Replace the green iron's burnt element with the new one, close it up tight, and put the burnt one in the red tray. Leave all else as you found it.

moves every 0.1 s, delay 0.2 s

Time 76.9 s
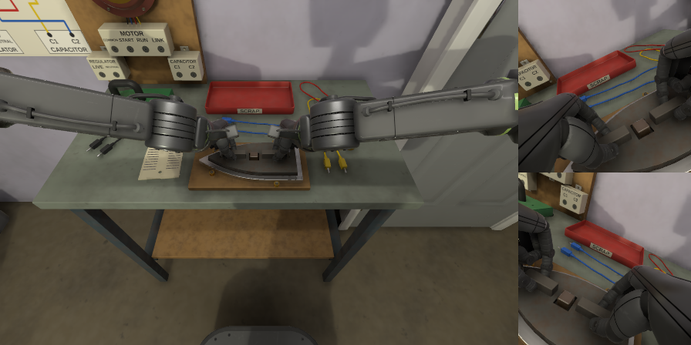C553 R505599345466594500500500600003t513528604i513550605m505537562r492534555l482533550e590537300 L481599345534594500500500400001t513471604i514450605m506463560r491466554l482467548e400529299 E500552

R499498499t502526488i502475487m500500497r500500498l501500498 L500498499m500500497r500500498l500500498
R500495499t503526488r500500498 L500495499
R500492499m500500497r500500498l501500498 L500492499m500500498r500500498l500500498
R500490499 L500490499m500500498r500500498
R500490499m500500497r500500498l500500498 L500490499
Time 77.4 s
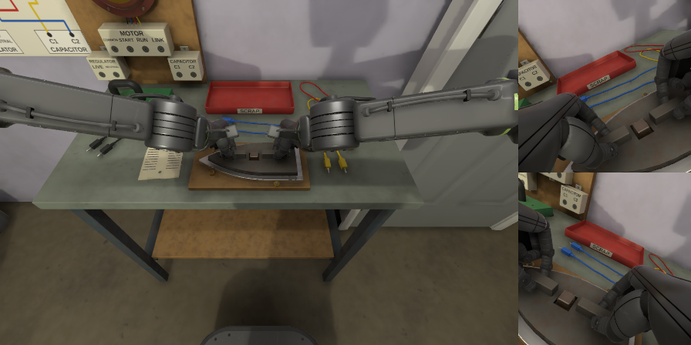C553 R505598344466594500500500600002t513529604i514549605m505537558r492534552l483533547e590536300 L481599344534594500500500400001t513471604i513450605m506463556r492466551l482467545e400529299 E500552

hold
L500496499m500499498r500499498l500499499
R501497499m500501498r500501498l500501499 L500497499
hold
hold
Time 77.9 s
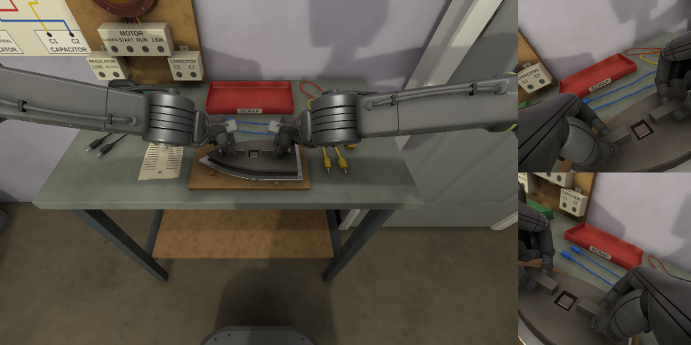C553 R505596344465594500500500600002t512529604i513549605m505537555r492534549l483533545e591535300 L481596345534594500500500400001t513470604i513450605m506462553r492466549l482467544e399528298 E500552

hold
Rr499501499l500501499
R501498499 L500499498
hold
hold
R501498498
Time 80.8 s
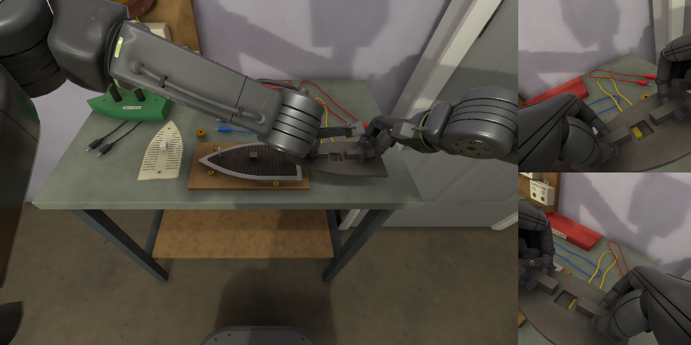C553 R550590335467594501500499600002t513529604i513549605m505538553r491535547l482535543e621542260 L526590335535594501500501400002t513470604i513450605m506462552r492466548l482466543e440521310 E500552

R541521490 L541522489e534552508
R526526493 L526526493e523550506
R514527496 L513528496e511547505
R504524498 L504525498e505536503
R500517498 L500520499e501529502
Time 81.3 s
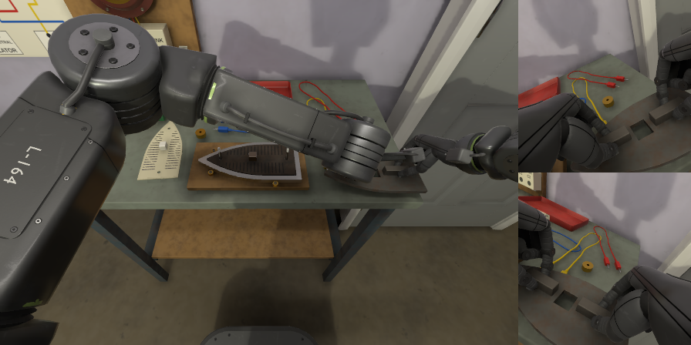C553 R569598331467594501501499600002t513529604i513550605m505538553r491535547l482535543e624551242 L546598331534594501500501400002t513470604i513450605m506462552r492466548l482466543e457537313 E500552

R499510498 L499511499
hold
R499499499
hold
hold
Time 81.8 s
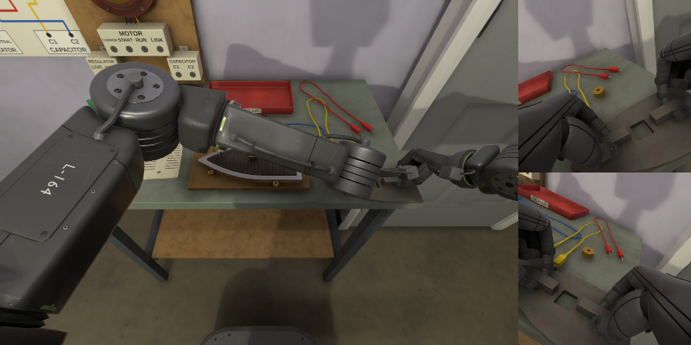C553 R571606330467594501500499600002t513529604i513550605m505538553r491535547l482535543e624552242 L547606330535594501500501400002t513470604i513450605m506462552r492466548l482466543e458547313 E500552

hold
hold
Rt505526487r500501500 L498498499
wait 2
R499499499t502514495i502487495 L498499499t502486495i503515494r500499500
Rt499500500i500499500r500499500 Lt499500500i500501500r500500499e499507501
Rt500499500i500501500 Lt500501500i500499500r500501500
Rt500498500i500501500 L499499499t500501500i499499500r500501500
Rt500498500i500502500 Lt500502499i500499499
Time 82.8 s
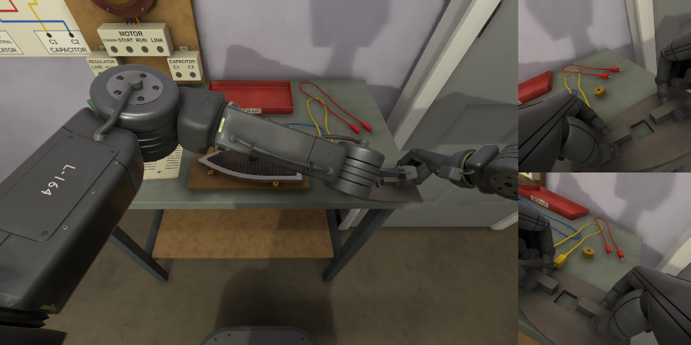C553 R571606330467594502500499600004t513528604i513551605m505538553r492536547l482535543e624552243 L547606331535594501500501400004t513472604i513449606m506462552r492465547l482466543e458548314 E500552

Rt500498500i500502500 Lt500502500i500498500
Rt500492500i500508500m500499503r500500502l500500502 Lt500509500i500491500m500501504r500500502l500500502
Rr500499503l500499503 Lm500501505r500499504l500501503
Rm500499506r500498504l500498505 Li500494500r500500504l500499504
Rm500500505r500499505 Lm499500505l500501504
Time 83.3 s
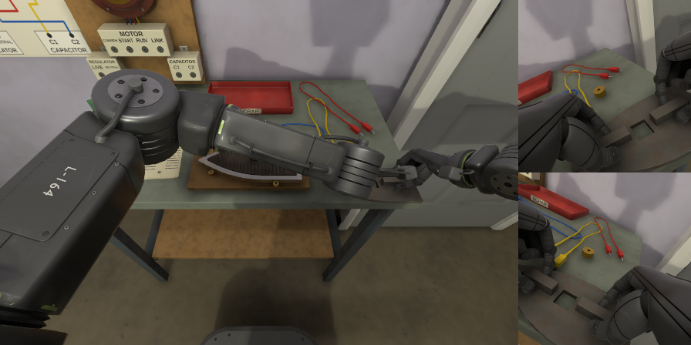C552 R571606330467594501500499600012t513522604i513556605m505537554r492535548l482535544e624552243 L547606331535594501500501400012t513477604i513443605m506462554r492466549l482466544e457549314 E500552

Rm500500505l500500502 Lm499500505r500500502
Rm500499503r500501503l500500501 Lr500500502l501501502
Rm500500502r500500502l500500501 Lm500500503
Lr500500502l500500501e499507500
Rl501500501 L499498499l500500501
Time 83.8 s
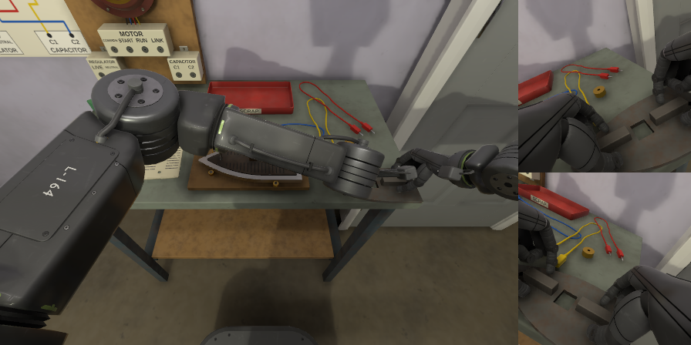C552 R571606330467594501500499600017t513518604i513560605m505536561r492534554l482533548e624552243 L547606331535594501500501400018t513482604i513439605m505463561r492466553l482467549e457549314 E500552

R499498499m500500501 Lr500500502e498512500
R499494499l501500501 L499493499
R498486499l500500501 L499485499
R494479500501499499500 L498473500
R488473501503496497500 L495461500
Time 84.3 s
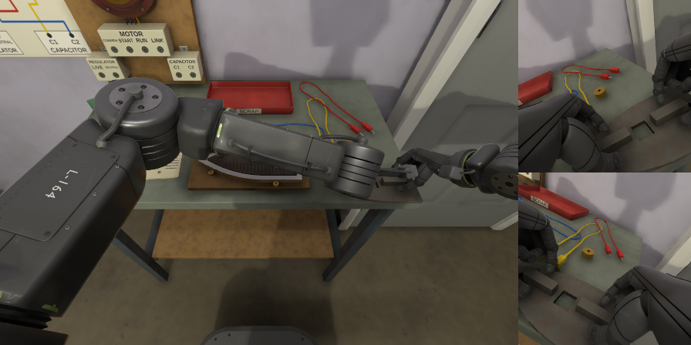C553 R571604330467594501501499600017t513518604i513560605m505536562r492534555l482533550e624552242 L547604331535594501500501400018t513482604i513439605m505463562r492466556l482467550e456552314 E500552

R478474502506491495500 L483458503503504502500e482472502
R469478503509485491500 L467465507506512506500e466467502
R462484504512481488500 L451476511509518510500e450469501
R456488505514478486500 L440487514511522512500e440477498
R454490506514477485500 L435493515511523513500e435483494
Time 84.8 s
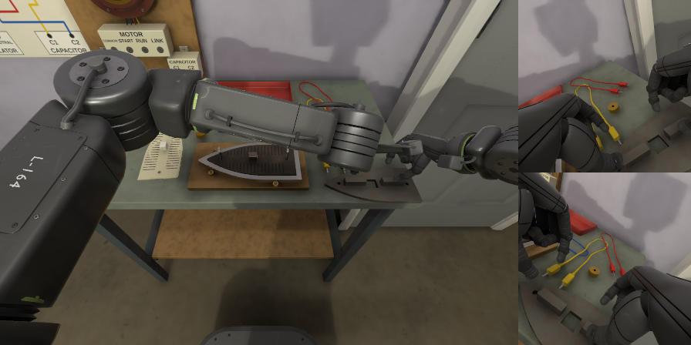C552 R562595332475597506486490598017t513518604i513560605m505536562r492534555l482533550e623549247 L538590333530595503489507401018t513482604i513439605m505463562r492466556l482467550e446541315 E500552

R452492505514477486500 L434496515511524513500e432485489
R452492505515477486500 L434497514511524513500
R452492505515477486500 L434497514511524513500
R453492505515477486500 L434498514512524514500
R453493504514477486500e479483542 L433498514512524514500e441490470
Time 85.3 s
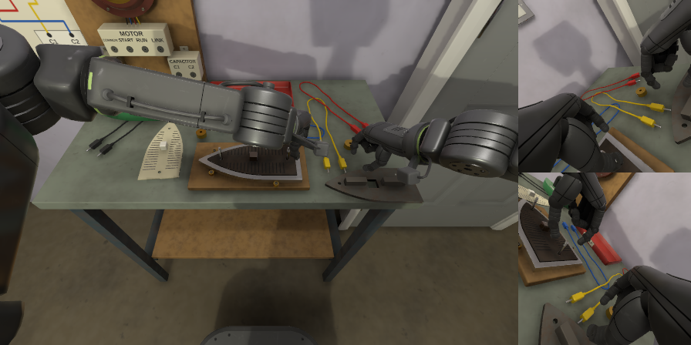C553 R546592335491598519455479587017t513518604i513560605m505536562r492534555l482533550e621544260 L514588339516598511458517411018t513482604i513439605m505463562r492466556l482467550e424535312 E500552

R453493504514477486500 L433498515512524513500e446490467
R453493505514477486500 L433498514511523513500e450488464
R453493505515477485500 L433498514511523513500
R454493505515477485500 L433498514511524513500
R454493504515477486500 L434497515512524513500
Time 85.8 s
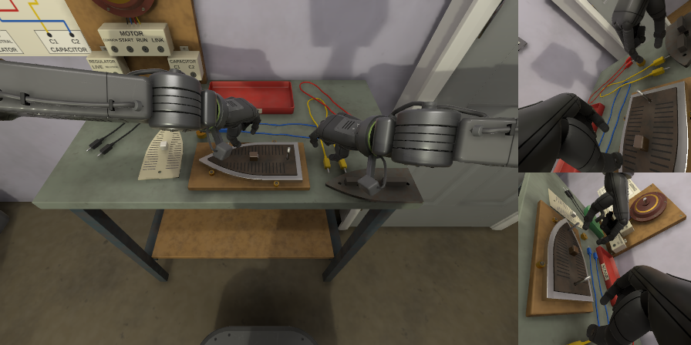C553 R527589338502593538424476561017t513518604i513560605m505536562r492534555l482533550e613537277 L486588346504597524427519434018t513482604i513439605m505463562r492466556l482467550e399532300 E500552

R455493505514477486500 L434497515512524513500e467501464
R455493505514477486500 L434498515512523513500e470509467
R456494505514477486500 L433498515512524513500
R459496504514478487500 L436502513512524513500
R465500504513479487500 L442506512512524513500
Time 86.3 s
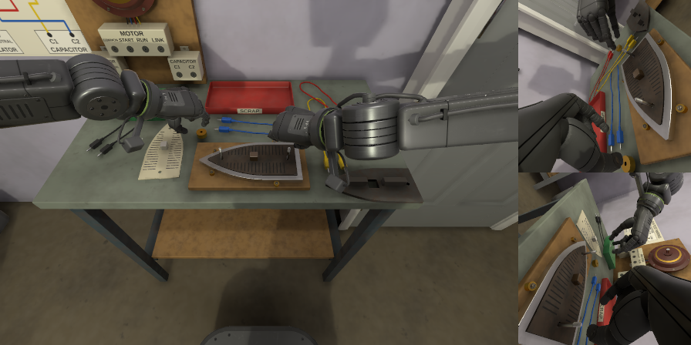C553 R508586341505582557405486528017t513518604i513560605m505536562r492534555l482533550e599530292 L458587354497592540407512466018t513482604i513439605m505463562r492466556l482467550e383531284 E500552

R472506503511483490500 L454515509510519511500
R479514502507488493500 L469525506
R486519501504494497500 L483530503503505504500
R492521500502497499500 L493530501
R497518499 L498522500e503505506
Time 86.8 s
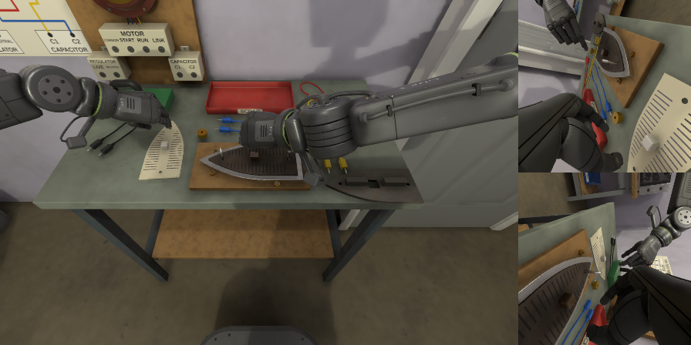C553 R495588343501572570400499502017t513518604i513560605m505536562r492534555l482533550e586527301 L437592359497585553400501493018t513482604i513439605m505463562r492466556l482467550e376540275 E500552

L501512499
hold
hold
hold
hold
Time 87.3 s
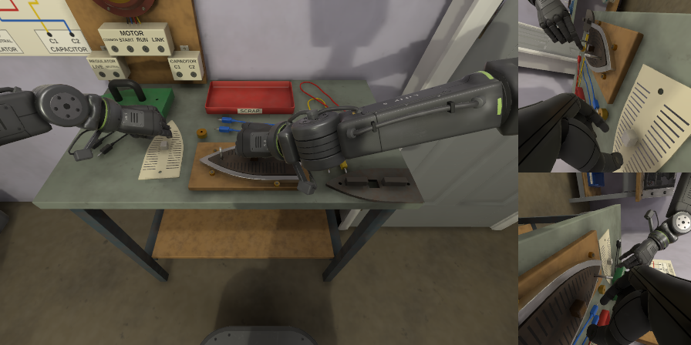C553 R493593344500571571400500500017t513518604i513560605m505536562r492534555l482533550e584532303 L436600359497585553400500493018t513482604i513439605m505463562r492466556l482467550e376542276 E500552

hold
hold
R501499500 L503499499
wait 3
R501500499
hold
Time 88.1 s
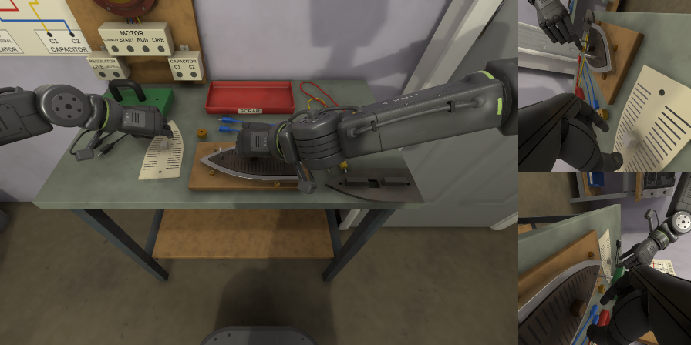C553 R493593344500571570400499500017t513518604i513560605m505536562r492534555l482533550e584532303 L436600359497585553400500493018t513482604i513439605m505463562r492466556l482467550e376542276 E500552

hold
R501504499e498500501 L501504499
R501509499500500499500 L500509498499500500500
R500514499 L500514498
R500516499 L500516499
R500515499 L501515499
R501512498 L501512499
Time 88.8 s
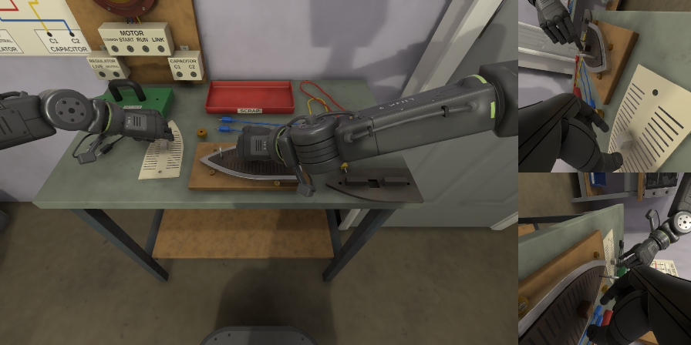C553 R493597344500571570400500500017t513518604i513560605m505536562r492534555l482533550e584533304 L436603359497585553400500493018t513482604i513439605m505463562r492466556l482467550e376543276 E500552

R501508498 L501507499
hold
hold
hold
hold
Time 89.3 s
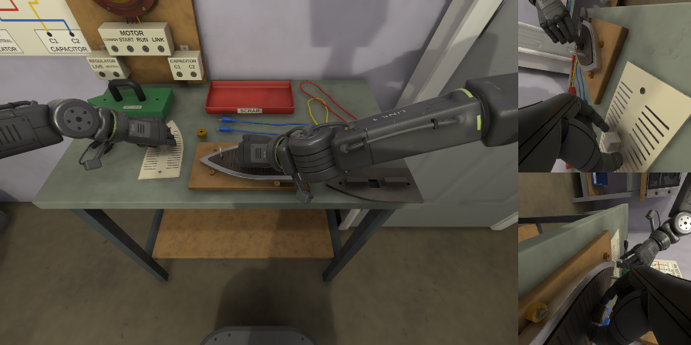C553 R493601344501571570400500500017t513518604i513560605m505536562r492534555l482533550e583537305 L436607359497585553400500493018t513482604i513439605m505463562r492466556l482467550e377545277 E500552

Rt500504501i499495500 Lt500495500i500506500
Rt500510500i500489500 Lt500489500i500511500
Rt500509500i500491500 Lt500497500i500503500
Rt501505499i501495499m500500499l500500499 Lt501492498i501508498m500500498r500500498l500500499
Rt501509498i502491497m500500498r500500498l500500498 Lt500498500i500504500m500501500r499500500l501500500
Rt501514495i502486494m500500497 Ll500500501
Ri502487495r500500497l501500498 Li500501499m500500501r500500501l500500501
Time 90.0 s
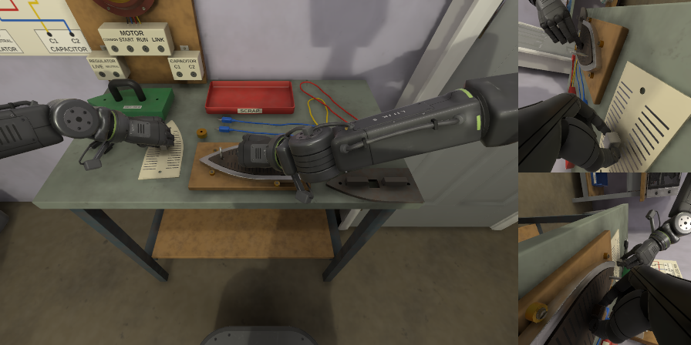C553 R493601344501571570400500500007t513525604i513553605m505536562r492534555l482533550e583537305 L436607359497585553400500493006t513474604i514448605m505463562r492466555l482467550e377545277 E500552

Rt501514495i502486495m500500497l501501498 Lt501493498i501506497m500500498r500500498l500500499
Rr500500498 Lt501488495i502511495m500500497l501500498
Rt501513496m500500497r500500498l500500498 Lt501488496
R501496499r500500498l500500498 L501497499t501487496i502513496m500500497r500500498l501500498
R501492499 L501493499r500500498l501500498
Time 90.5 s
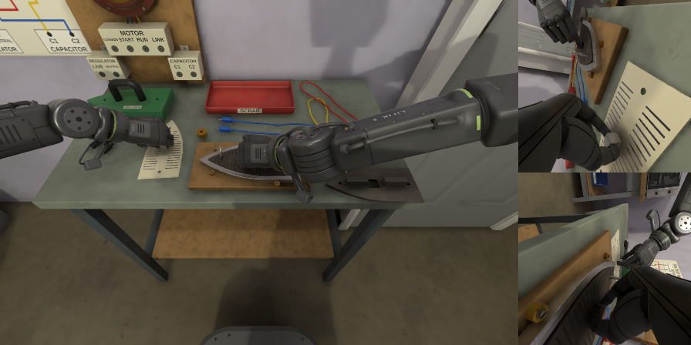C553 R493601344501571570400500500005t513527604i513552605m505536558r492534552l482534547e583537305 L436607359497585552400500493004t513473604i513449604m505464561r492466554l482467549e377545277 E500552

R501486499m500500497r500500498l500500498 L501488499m500500497r500500498
R501482499 L501485499r500500498l500500498
R501480499 L501484498
R501479499m500501498r500501499l500501499 L501483498m500500497r500500498l500500498
R500479499 L501483499
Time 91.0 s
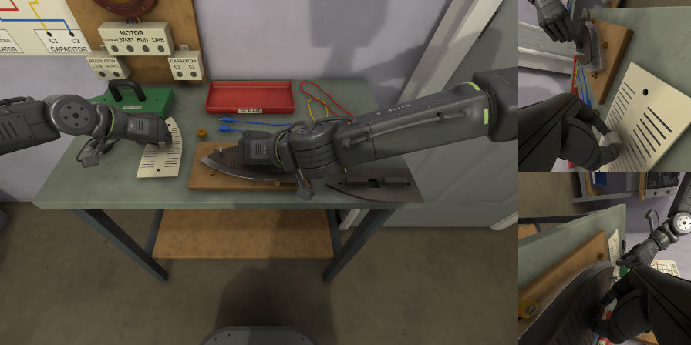C553 R493597343500571570400500500005t513527604i513552605m505537555r492533549l482534544e584534304 L436604359497585553400500493004t513473604i514449605m505464557r492466551l483467547e376544277 E500552

R500480499 L501483499r500499498l500499498e500493499
R501484499 L501486499e500493499
Rr500501499 Lm500499499r500499498
hold
hold
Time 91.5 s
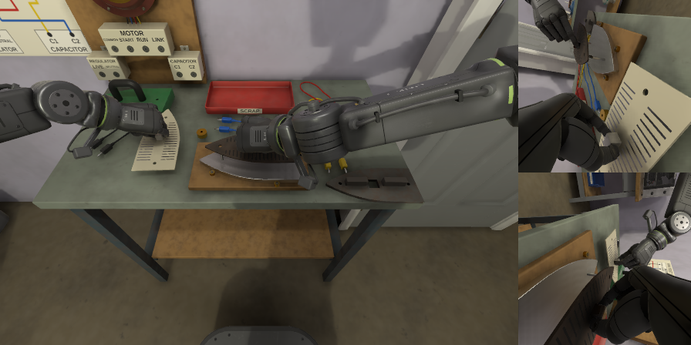C553 R493590344501571570400500500006t513526604i513552605m505537553r492534548l482535543e584528302 L436598359497585553400500493004t513473604i514449605m505463554r492466549l482466544e376542276 E500552

hold
R500497499 L501497499
R500491499e499491501 L501491499e501491502
R500481499e499482501 L501481499e501482502
R501472499e499473500 L500472499e501473501
R501467498e499469499 L501467499e501471501
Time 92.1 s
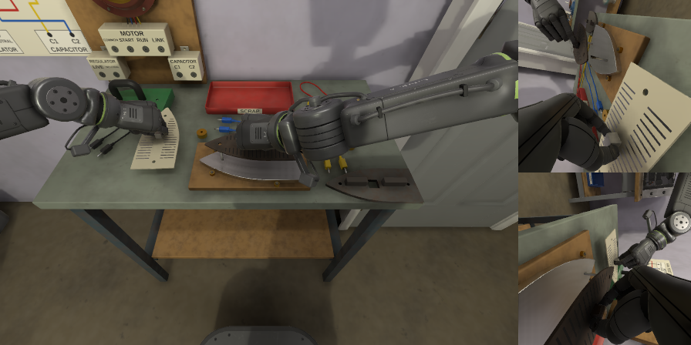C553 R493588344501571570400500500006t513526604i513552605m505537553r492535547l482535543e584527302 L436597359497585552400500493004t513473604i514449605m505462553r492465548l482466544e376541275 E500552

R501467498e499468498 L501466499e500471500
R501471499e499472500 L501470499e501474501
R501475499e499476501 L501475499e501474502
R501482500e499482503 L500482499e501478502
Re499490502
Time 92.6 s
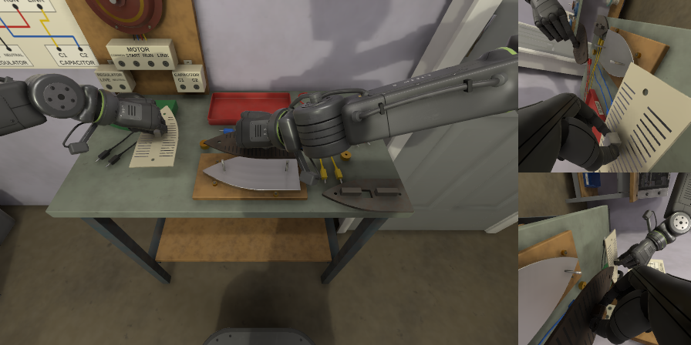C553 R493587343500571570400500500006t513526604i513552605m505537553r492535547l482535543e584525302 L436595359497585553400500493004t513473604i514449605m505462553r492465548l482466544e376541275 E500552

R501496499
hold
hold
hold
R508502506501502500500 L508499497500495500500
